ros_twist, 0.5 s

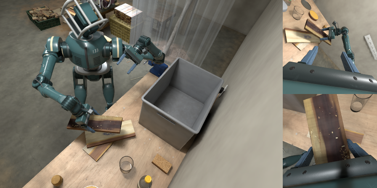R 596 53 1037, 11 52 -85, 97 -23 -2, 99. L 363 233 1252, 63 -64 -43, -34 -73 59, 72. Camera 1075 150 1926, -59 18 -78, 15 98 12

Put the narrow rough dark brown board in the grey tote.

right_twist: {linear: {x: -0.098, y: -0.134, z: 0.135}, angular: {x: 0.39, y: -0.18, z: 0.51}}
right_gripper: {position: 0.089}
left_twist: {linear: {x: 0.172, y: -0.097, z: -0.101}, angular: {x: -0.84, y: 0.44, z: 0.25}}
left_gripper: {position: 0.072}
